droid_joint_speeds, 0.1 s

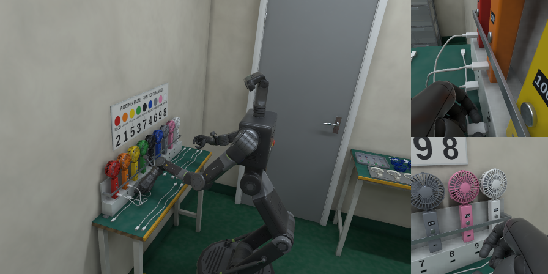R joints 10 60 -47 130 -25 -66 130, 435 -250 162, 67 33 -66, 66 -67 34, 10, tips 17 29 106, 17 65 108, 7 44 74, -10 40 66, -21 39 60. L joints 35 2 -26 61 -31 -83 134, 609 235 30, 59 4 -81, 13 -99 4, 4, tips 13 -34 106, 18 -60 109, 6 -45 63, -11 -43 56, -22 -42 51. Torso joints 351. Base. Camera -193 1559 1023, 27 -88 -38, -95 -32 7

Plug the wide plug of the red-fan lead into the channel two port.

[0.00, 0.00, 0.00, 0.00, 0.00, 0.00, 0.00, 0.90, 0.000, 0.000, 0.000, 0.000, 0.000, 0.000, 0.000, 0.000, 0.000, 0.000, 0.000, 0.000, 0.000, 0.000, 0.000, 0.04, -0.02, -0.01, -0.08, -0.04, 0.02, 0.04, 1.00, 0.000, 0.000, 0.000, 0.000, 0.000, 0.000, 0.000, 0.000, 0.000, 0.000, 0.000, 0.000, 0.000, 0.000, 0.000, 0.000, 0.000, 0.000, 0.00]
